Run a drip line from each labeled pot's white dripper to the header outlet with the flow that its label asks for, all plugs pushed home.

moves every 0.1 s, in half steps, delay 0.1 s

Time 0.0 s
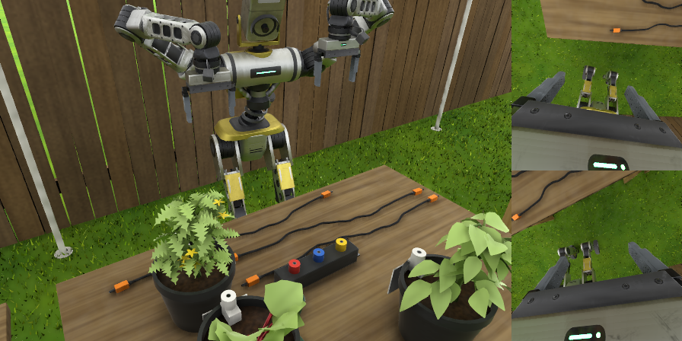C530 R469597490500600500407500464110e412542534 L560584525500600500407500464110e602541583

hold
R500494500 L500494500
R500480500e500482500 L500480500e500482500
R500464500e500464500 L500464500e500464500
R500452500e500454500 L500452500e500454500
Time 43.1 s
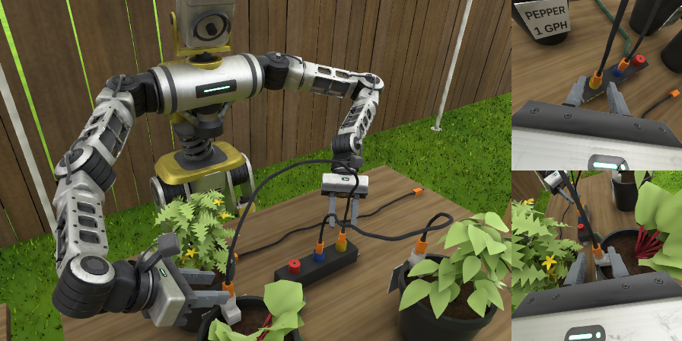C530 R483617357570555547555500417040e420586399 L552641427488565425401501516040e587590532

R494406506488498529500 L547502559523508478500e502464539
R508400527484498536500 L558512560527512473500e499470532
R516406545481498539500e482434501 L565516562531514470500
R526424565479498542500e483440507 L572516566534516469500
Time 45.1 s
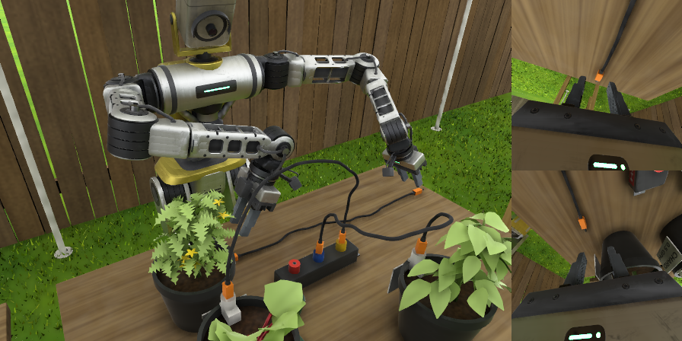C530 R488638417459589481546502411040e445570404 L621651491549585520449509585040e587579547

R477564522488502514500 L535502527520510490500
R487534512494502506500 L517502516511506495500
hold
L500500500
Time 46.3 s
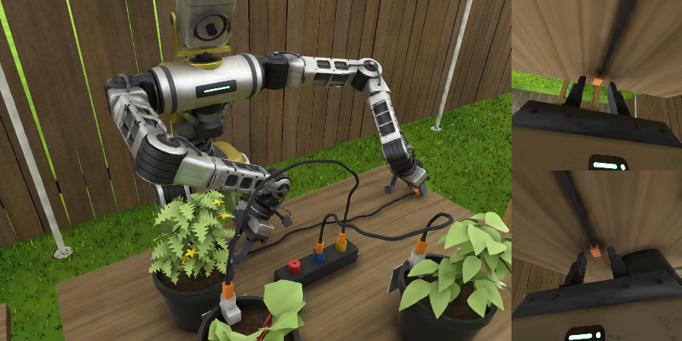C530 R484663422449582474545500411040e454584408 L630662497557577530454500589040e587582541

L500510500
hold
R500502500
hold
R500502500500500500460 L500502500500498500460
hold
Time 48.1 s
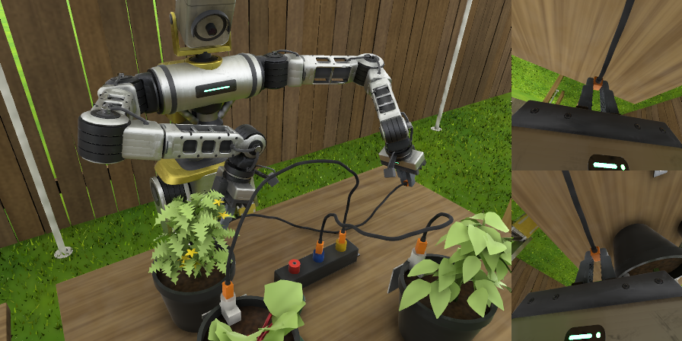C530 R477635421471595486543500410014e432568400 L611645479540589520435513574014e588578539

R469438487512502471500 L412472424472476517500
R470448484511502474500 L410476425474476516500
R472456483511502476500 L408478426475476514500
R473462481512502478500 L408482426475478514500e499494450
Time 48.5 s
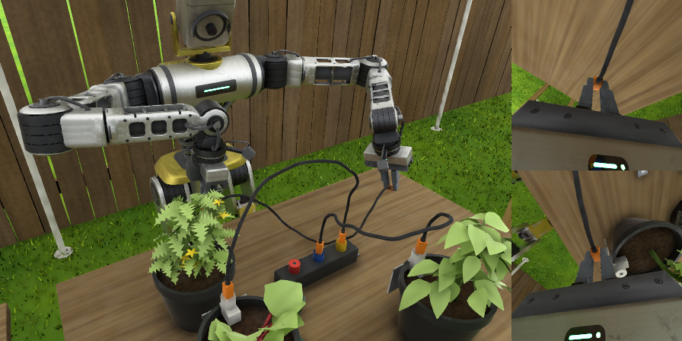C530 R471623418491600495542499409014e409564400 L592639463527596507420518558014e589577531

R475466480510502478500 L407482428475478514500
R475470480510502478500 L407482428477478513500
R477472478510502478500 L405486429477478515500
R477476478510504478500 L404488427477480515500
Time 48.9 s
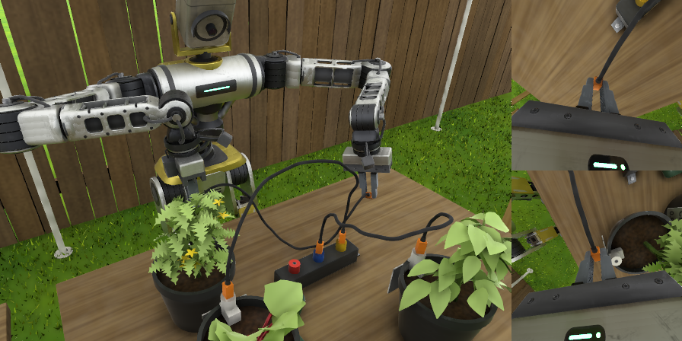C530 R465615414508600503541500409014e391566404 L571635448518598493410519540014e588577520

R478476477510504478500 L405486429477480515500
R480478475510502478500 L405486429479480513500e483500436
R479478473508502479500 L406486426479480513500
R479478473508504479500 L406486426477480515500
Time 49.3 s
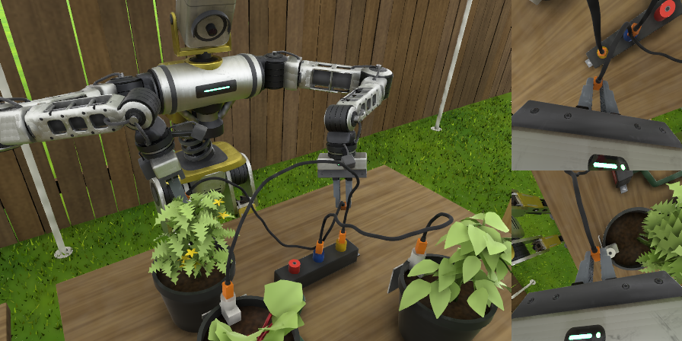C530 R461610409524596510539500408014e378569411 L551632432510597480404514524014e585578506

R480480475510504478500 L406486426477478515500
R482482474510502478500 L407488428477478515500
R483482472509502481500 L409486429479480515500
R487484477507502483500 L425488439483484513500e463506447
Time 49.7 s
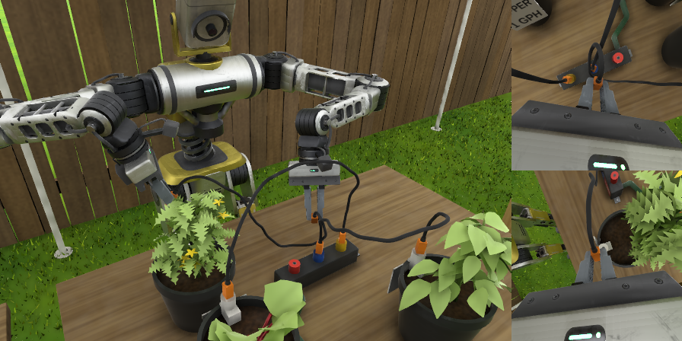C530 R457606403540590516537500407014e369571418 L531629417503594466400506506014e578581491

R490488482504502486500 L442492453486488510500e472504463
R493494490501502491500 L470496476491494505500e483502480
Le496500495
L500500500
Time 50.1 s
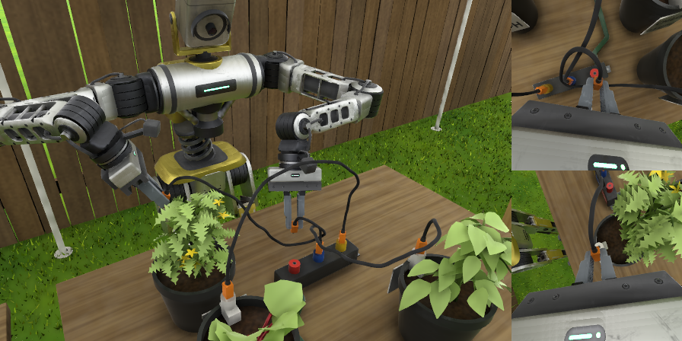C530 R454604400548586518535500406014e365572421 L521628408501591458400500498014e571582482

hold
hold
hold
R502504501501500498500 L501504498496500501500
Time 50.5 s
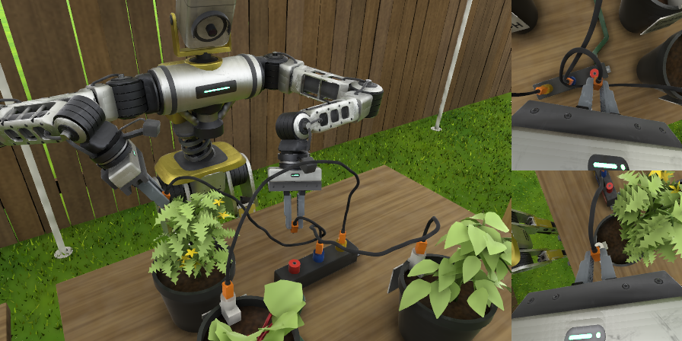C530 R455604400547586517535500406014e365573421 L521628408501591458400500499014e571582482

R514522504509500481500 L502522487479500500500
R523540508514498464500 L504540478462500499500
R521548506516500457500 L503548476454500499500
R516546505516500457500 L500544481454500499500
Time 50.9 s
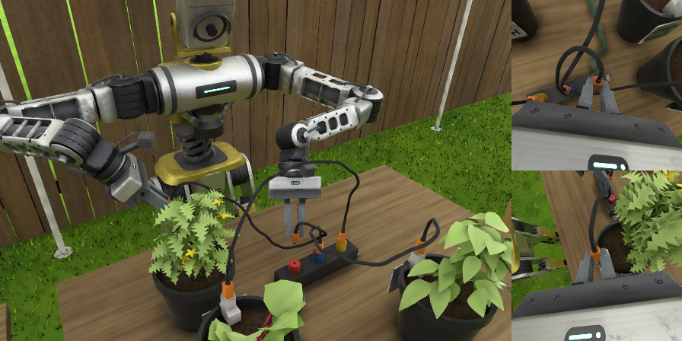C530 R458610401561576524536500407014e363574424 L521634405501581442400500498014e573586485

R511536503512502465500 L500536487462502499500
R506524500507502475500 L500524492473502500500
R504512499505500488500 L501512496
L502504499496500499500
